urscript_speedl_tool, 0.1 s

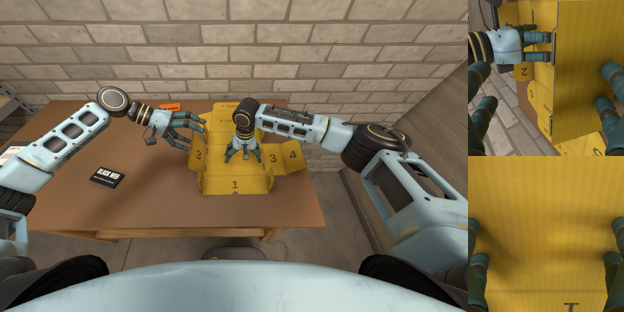R 36 518 357, 0 100 0, -100 0 -2, 112, tips 19 -66 131, 19 66 131, -19 66 131, -19 -66 131. L -135 388 352, 80 59 2, -59 80 -1, 97, tips 19 57 131, 19 -56 131, -19 -56 131, -19 57 131. Base. Head 0 55. Camera 1403, 0 82 57, 100 0 0

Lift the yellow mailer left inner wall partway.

speedl(in_tool([0.000, 0.000, 0.000, 0.00, 0.00, 0.00]), a=5) # right
rq_move(25) # right
set_thumb([0.000, 0.000, 0.000]) # right
set_index([0.000, 0.000, 0.000]) # right
set_middle([0.000, 0.000, 0.000]) # right
set_ring([0.000, 0.000, 0.000]) # right
speedl(in_tool([0.003, -0.066, 0.058, 0.00, 0.00, 0.00]), a=5) # left
rq_move(38) # left
set_thumb([0.000, 0.000, 0.000]) # left
set_index([0.000, 0.000, 0.000]) # left
set_middle([0.000, 0.000, 0.000]) # left
set_ring([0.000, -0.014, 0.001]) # left
set_base([0.000, 0.000, 0.00])
set_head([0.00, 0.00])
